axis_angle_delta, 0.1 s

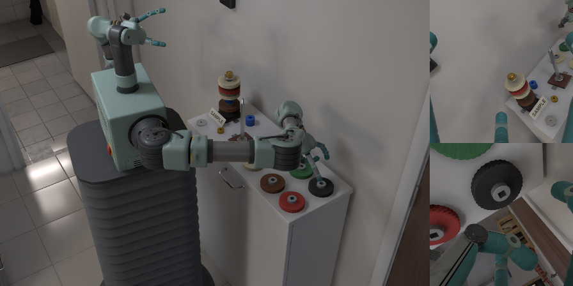R 601 -203 92, 34 -32 -89, 65 -61 46, 92, tips 0 28 99, 58 34 147, -58 34 147. L 239 381 421, 88 -47 -7, -47 -88 1, 142, tips 0 82 147, 71 -41 147, -71 -41 147. Base. Camera -183 -1300 1307, 27 72 -64, 93 -37 -2

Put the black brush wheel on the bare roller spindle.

right position: 0.0 -0.2 -2.1; rotation: -0.28 0.70 -0.66 0.4; gripper: 9.2; thumb: 0.0 0.0 0.0; index: 0.0 0.0 0.0; middle: 0.0 0.0 0.0
left position: 0.0 0.0 0.0; rotation: 0.70 -0.71 -0.04 0.1
